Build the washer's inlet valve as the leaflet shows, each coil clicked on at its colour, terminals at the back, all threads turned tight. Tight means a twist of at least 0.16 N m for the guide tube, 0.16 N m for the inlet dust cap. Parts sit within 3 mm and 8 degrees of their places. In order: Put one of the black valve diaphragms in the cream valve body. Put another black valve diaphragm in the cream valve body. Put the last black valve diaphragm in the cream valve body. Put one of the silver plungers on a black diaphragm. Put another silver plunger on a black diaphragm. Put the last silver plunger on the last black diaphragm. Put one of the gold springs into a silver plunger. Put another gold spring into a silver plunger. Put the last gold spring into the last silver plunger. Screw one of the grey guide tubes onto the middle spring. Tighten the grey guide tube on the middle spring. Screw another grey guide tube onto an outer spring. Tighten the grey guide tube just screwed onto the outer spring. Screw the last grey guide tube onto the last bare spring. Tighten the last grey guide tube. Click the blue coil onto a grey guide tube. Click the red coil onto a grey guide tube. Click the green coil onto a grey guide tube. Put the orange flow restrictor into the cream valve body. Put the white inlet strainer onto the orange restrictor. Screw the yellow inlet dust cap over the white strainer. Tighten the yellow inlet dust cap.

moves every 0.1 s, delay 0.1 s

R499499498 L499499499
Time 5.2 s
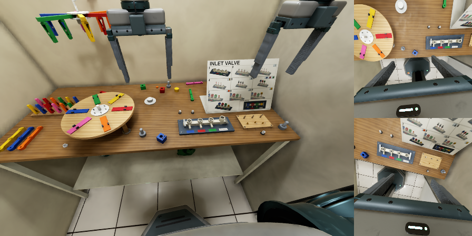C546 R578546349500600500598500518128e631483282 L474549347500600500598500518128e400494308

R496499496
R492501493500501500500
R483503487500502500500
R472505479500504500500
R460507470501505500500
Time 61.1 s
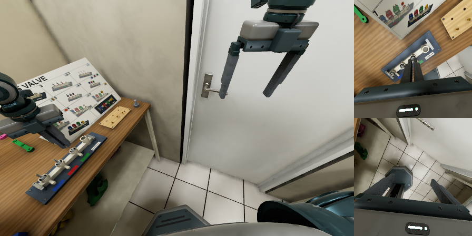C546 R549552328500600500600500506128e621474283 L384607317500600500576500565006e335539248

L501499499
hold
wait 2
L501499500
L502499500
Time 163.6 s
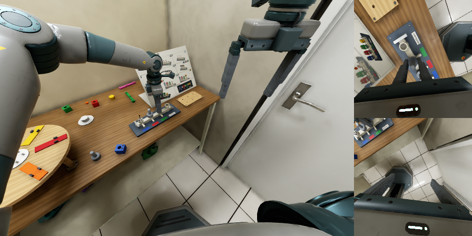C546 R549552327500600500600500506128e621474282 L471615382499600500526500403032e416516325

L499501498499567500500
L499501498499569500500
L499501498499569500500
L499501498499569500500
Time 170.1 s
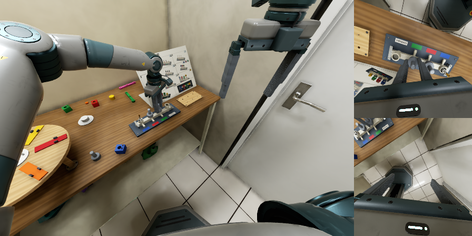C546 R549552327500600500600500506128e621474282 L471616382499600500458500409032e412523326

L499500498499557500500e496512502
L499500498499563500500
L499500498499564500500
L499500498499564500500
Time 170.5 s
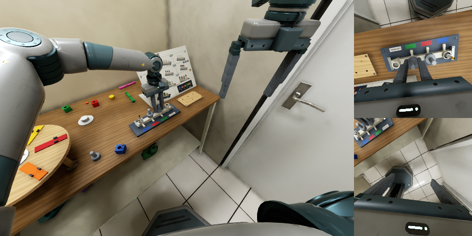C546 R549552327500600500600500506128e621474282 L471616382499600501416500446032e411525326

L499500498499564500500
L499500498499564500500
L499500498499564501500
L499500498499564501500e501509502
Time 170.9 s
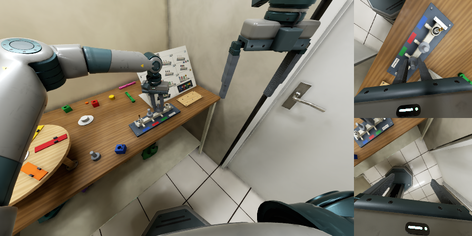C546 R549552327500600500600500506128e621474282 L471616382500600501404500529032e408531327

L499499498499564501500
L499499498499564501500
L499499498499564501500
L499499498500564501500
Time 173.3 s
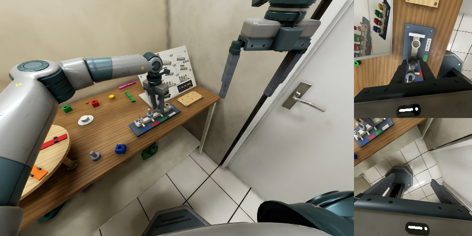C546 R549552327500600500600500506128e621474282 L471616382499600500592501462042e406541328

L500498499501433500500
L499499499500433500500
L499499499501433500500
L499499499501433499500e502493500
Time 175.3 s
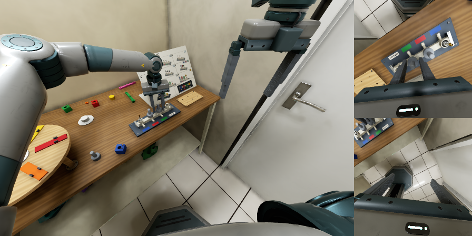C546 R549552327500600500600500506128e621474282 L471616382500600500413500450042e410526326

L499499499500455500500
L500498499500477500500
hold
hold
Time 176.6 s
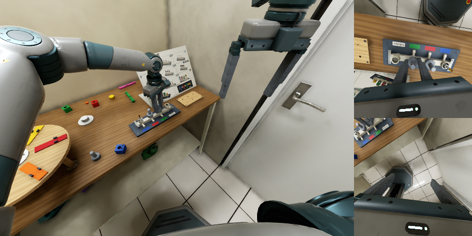C546 R549552327500600500600500506128e621474282 L471616382499600500442500419032e411524326

L499500498499566500500
L499500498499568500500
L499499498499568500500
L499499498499568500500
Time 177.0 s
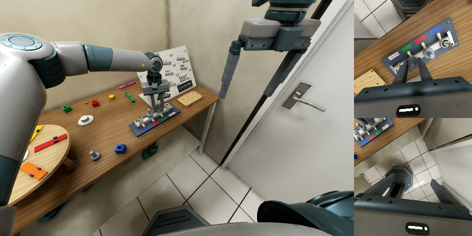C546 R549551327500600500600500506128e621474282 L471616382499600500402499480032e410528326

L499499498499567500500
L499499498499567500500
L499499498499568500500e498510501
L499499498499568500500
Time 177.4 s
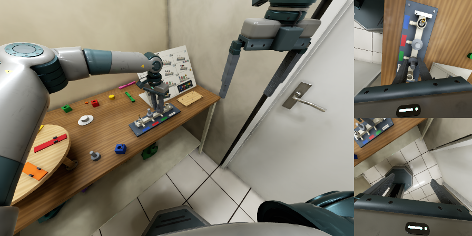C546 R549551327500600500600500506128e621474282 L471616382499600500424499565032e408533327

L499499498499568500500
L499499498499567500500
L499499498499567500500
L499499498499567500500
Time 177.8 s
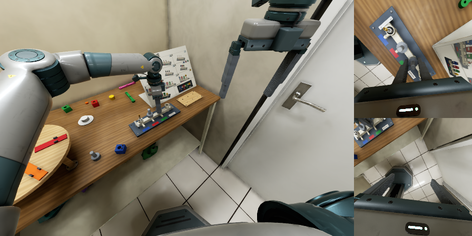C546 R549552327500600500600500506128e621474282 L471616382500600501495499600032e407536327

L499499498499568501500e503506502
L499499498499568501500
L499499498499568501500
L499499498499567501500
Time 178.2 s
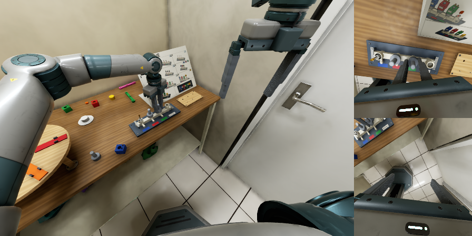C546 R549552327500600500600500506128e621474282 L471616382500600501570499572032e406538327

L499499498499567501500
L499499498499567501500
L499499498499568501500
L499499498500568501500
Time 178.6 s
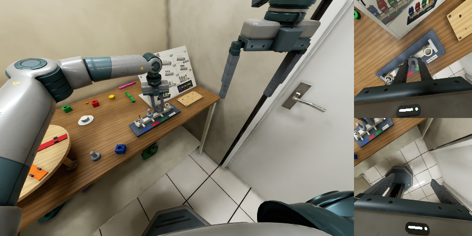C546 R549552327500600500600500506128e621474282 L472616382500600500600500500032e406541327

L499499498500564501510e503502501
L499499498500545501500
L499499499
hold
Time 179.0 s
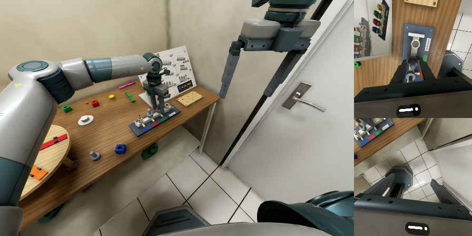C546 R549552327500600500600500506128e621474282 L471616381500600500578500437042e406541328

L499499500500498500500
L499499499500479500500
L499499499500458500500
L499499498501443500500
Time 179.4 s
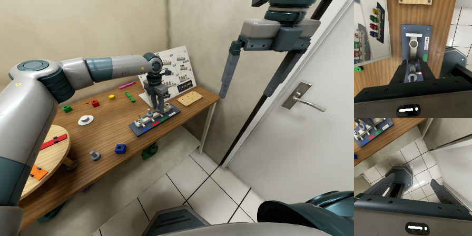C546 R549552327500600500600500506128e621474282 L471616382499600500584500445042e406541328

L500499499501438500500
L499499499501437500500
L499499499500436500500
L499499499500436500500e503494500
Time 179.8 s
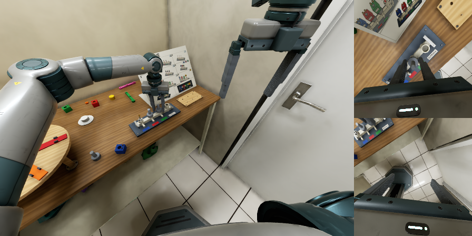C546 R549552327500600500600500506128e621474282 L471616382499600500600501506042e406540328

L500499499501436500500
L500499499501436500500
L500499498501436500500
L499499499501436499500
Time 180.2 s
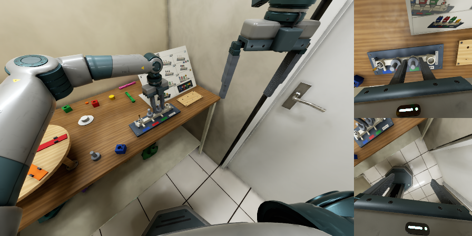C546 R549552327500600500600500506128e621474282 L471617382499600500567501574042e407538327

L499499499501436499500
L499499499501436500500e502493499
L499499498500436500500
L500499498500436500500
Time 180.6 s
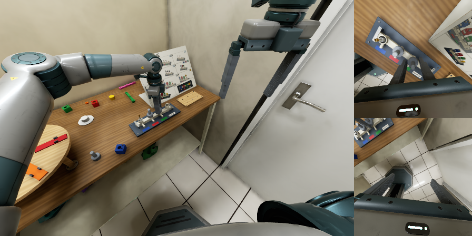C546 R549552327500600500600500506128e621474282 L471617382499600500487500599042e408535327

L499499499501436500500
L499498499501436500500
L499498499501436500500e504490499
L499499499501436500500
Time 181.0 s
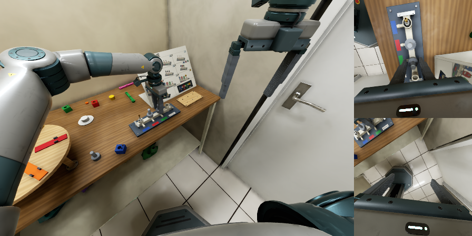C546 R549552327500600500600500506128e621474282 L471616382499600500421499562042e408532327

L500499499501436500500
L499499499500436500500
L499499499500436499500
L499499499501436500500e506490499
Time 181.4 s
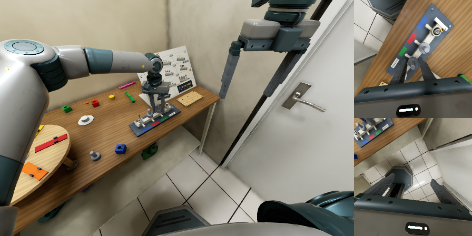C546 R549552327500600500600500506128e621474282 L471617382499600500400499499042e409530327

L499499499501436500500
L500499498501436500500
L500499498500440500500
L500498499500458500500
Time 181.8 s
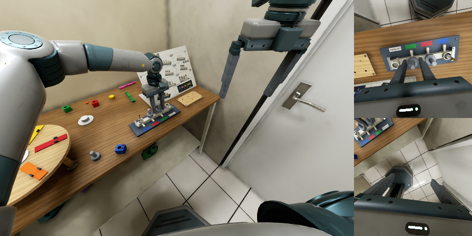C546 R549552327500600500600500506128e621474282 L471616382499600500436500423042e411525326

L499499499500478500500
hold
hold
hold
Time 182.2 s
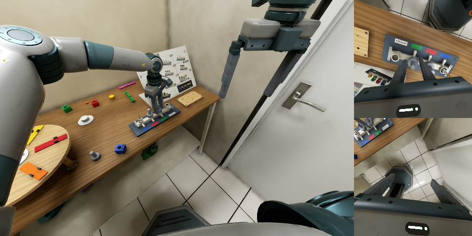C546 R549552327500600500600500506128e621474282 L471616382499600500460500408042e412524326

L499499499500500500460
L499499499500500500460
L499499498500500500468
hold
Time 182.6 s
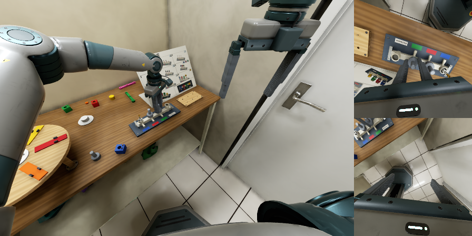C546 R549552327500600500600500506128e621474282 L471616382499600500460500408032e412524326

L499499498500504500500
L499499498500522500500
L499499498500543500500
L499499498500558500500e497510502
L499499498499564500500
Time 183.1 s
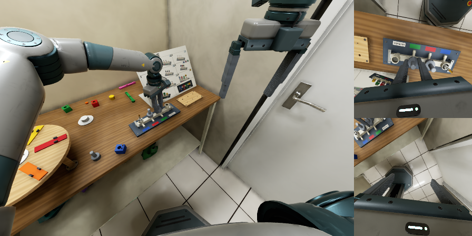C546 R549552327500600500600500506128e621474282 L471616382499600500434500425032e410526326

L499499498499565500500
L499499498499566500500
L499499498499566500500
L499499498500566500500
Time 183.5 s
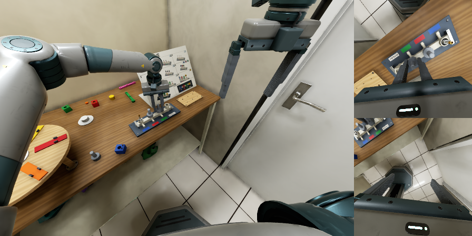C546 R549552327500600500600500506128e621474282 L471617382500600500400500494032e409530326

L499499498500565500500
L499499498499565500500
L499499498499565500500e501509502
L499499498499566500500
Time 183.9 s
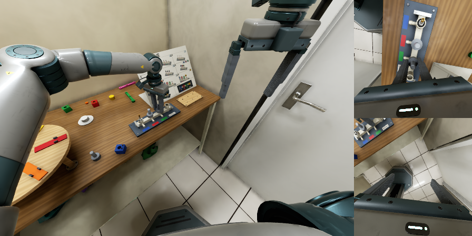C546 R549552327500600500600500506128e621474282 L471617381500600500425500566032e408534327

L499499498500566500500
L499499498500565500500
L499499498499565501500
L499499498499565501500
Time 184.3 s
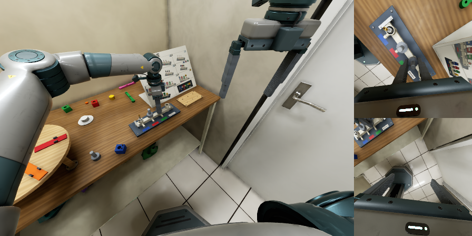C546 R549552327500600500600500506128e621474282 L471617382500600500494500600032e407536327

L499499498499566501500
L499499498499566500500e501506501
L499499498499566500500
L499499498499565501500
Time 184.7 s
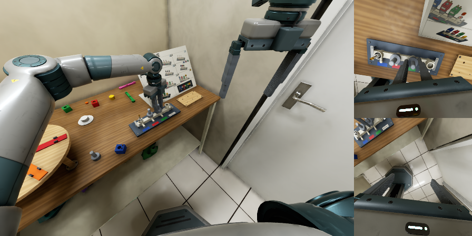C546 R549552327500600500600500506128e621474282 L471617382500600501559500581032e406538327

L499499498499565501500
L499499498499566501500
L499499498499566501500
L499499498500563501500
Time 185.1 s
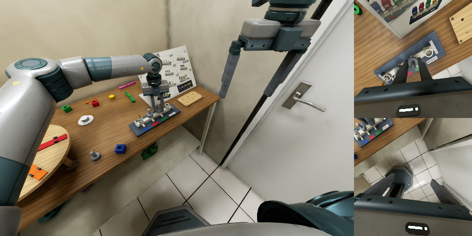C546 R549552327500600500600500506128e621474282 L472617381500600500600500507034e406541327

L499499499500546500500
L499499499500525500500
hold
hold
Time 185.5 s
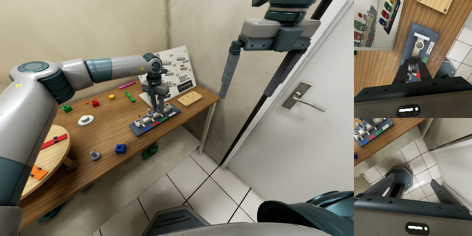C546 R549552327500600500600500506128e621474282 L471617382500600500592500460032e406542328

hold
L499499499500502500510
hold
hold
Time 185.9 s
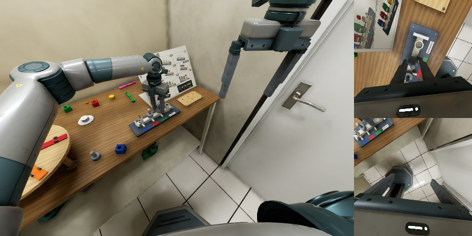C546 R549552327500600500600500506128e621474282 L471617382500600500591500460042e406542328

hold
hold
hold
L499493499
L499486499
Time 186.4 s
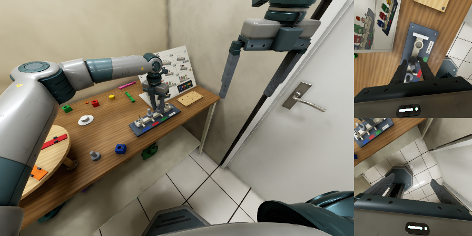C546 R549552327500600500600500506128e621474282 L471617382500600500591500458042e406542328

L500472499e503483499
L499462498
L496458494501496500500
L490461488501490500508
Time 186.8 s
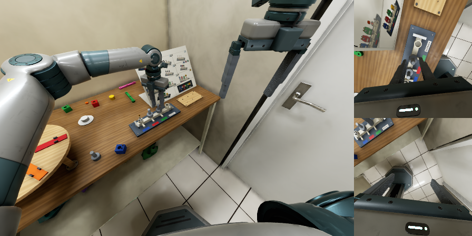C546 R549552327500600500600500506128e621474282 L471606381500600500591500459042e406535327

L478469476500475500500
L465477464500461499500
L455487454500449499500e447482472
L450493449500442499500
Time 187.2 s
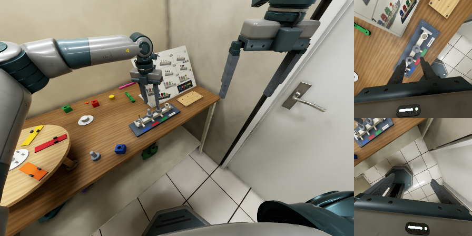C546 R549552327500600500600500506128e621474282 L461597371500600501600500498050e392528320

L449498446499439500500
L450501445499439499500
L450502446499439500500e447492457
L449503446499439499500e450493454
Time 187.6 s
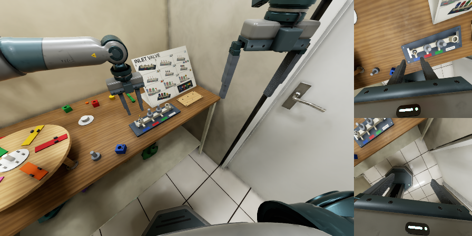C546 R549552327500600500600500506128e621474283 L444597353500600501576499565050e373524306

L449503446499438499500e452495451
L449504445499438499500e453499448
L449506445499439500500e455502445
L450508446499439500500e457505442
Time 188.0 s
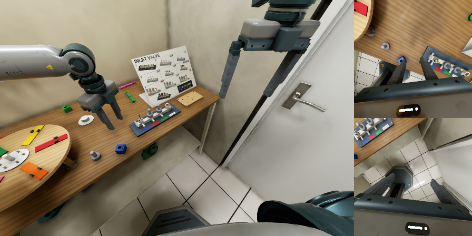C546 R549552328500600500600500506128e621474283 L427598335500600501512499599050e356523287

L451512447499440500500e459511440
L453516450499443500500e463516441
L463522460499455500500e472519453
L474526472499469500500e482519469
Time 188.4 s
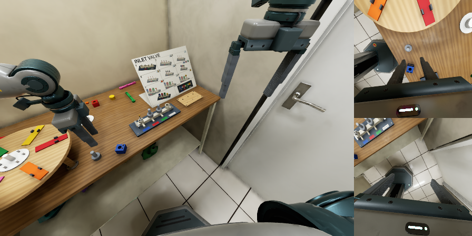C546 R549552328500600500600500506128e621474283 L412602320500600501453499588050e345526272

L487524484499483500500e491513485
L495519493e496510496
L499511498
hold
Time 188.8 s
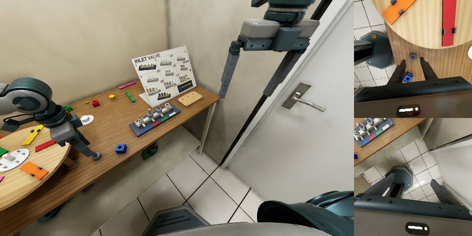C546 R549552328500600500600500506128e621474283 L407611314500600500435500576050e340531263

hold
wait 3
L501499500
L502499500
hold
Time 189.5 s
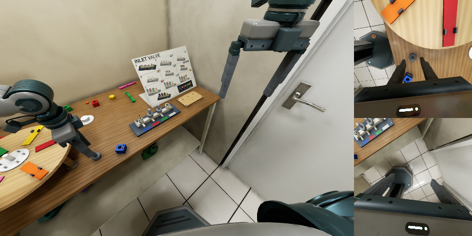C546 R549552328500600500600500506128e621474283 L407611314500600500435500576050e340532263

hold
hold
L501504499
L501509498
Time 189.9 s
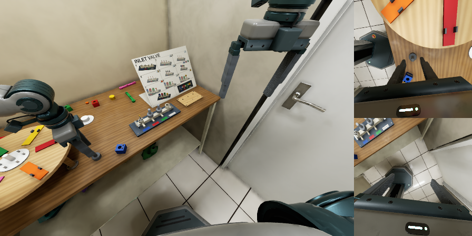C546 R549552328500600500600500506128e621474283 L407612315500600500435500576050e340532264

L501519498
L500526499
L501530499
L501528499
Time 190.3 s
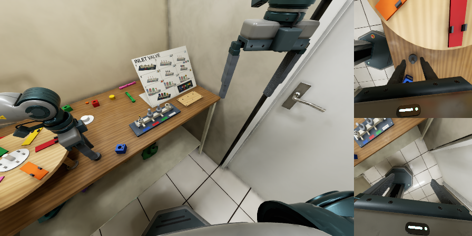C546 R549552328500600500600500506128e621474283 L407618314500600500435500576050e340534265

L500522499
L500515499e501505504
L500507499
hold
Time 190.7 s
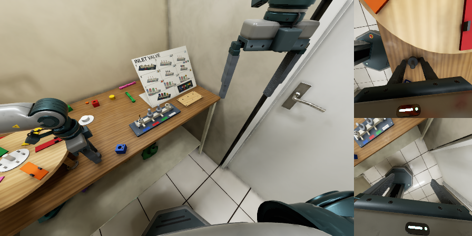C546 R549552328500600500600500506128e621474283 L407627314500600500435500576050e340539267

hold
L501499499500500500460
L500499499500500500460
L500499499500500500460
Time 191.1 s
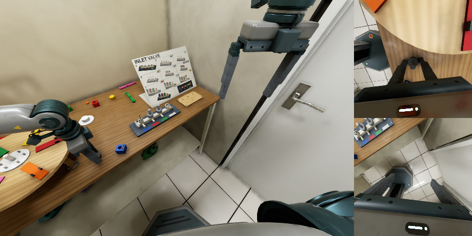C546 R549552328500600500600500506128e621474283 L408627314500600500435500576033e340539267

L500499499500500500490
L501499499500500500490
L501500500500500500490
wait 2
L500499499
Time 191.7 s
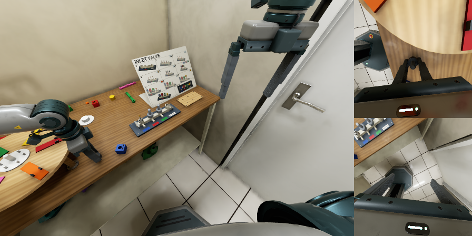C546 R549552328500600500600500506128e621474283 L407627314500600500435500576033e340539267

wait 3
L501494499
L501488500500499500500
L504477503500493500500
L509469509500485500500
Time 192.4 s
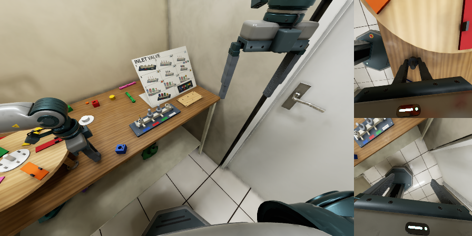C546 R549552328500600500600500506128e621474283 L408623315500600500434500575033e340537266

L517464518500471501500e513477521
L524464527500458500500e521473531
L529468532500448500500e526472537
L531472534500444500500e528474538
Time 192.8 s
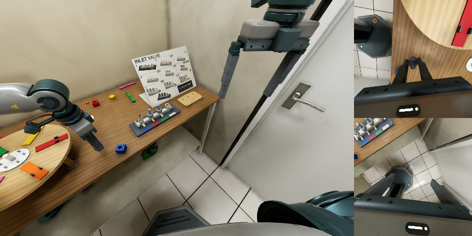C546 R549552328500600500600500506128e621474283 L413612321500600500412500547033e344531272

L531476534500443500500e531475538
L531479535501443500500
L531481535501443500500
L531482535501442500500
